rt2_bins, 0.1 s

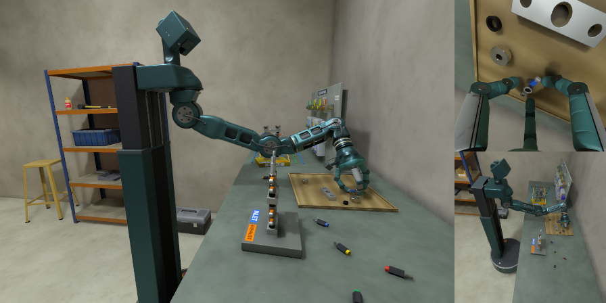R 711 14 31, 30 -6 -95, 4 100 -5, 45, tips 0 -30 152, 27 16 152, -26 15 153. Base. Camera 410 -810 342, -21 96 -20, 98 21 -3

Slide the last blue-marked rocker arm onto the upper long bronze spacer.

0 128 128 130 128 128 128 175 128 128 128 128 128 128 128 128 128 128 128 128
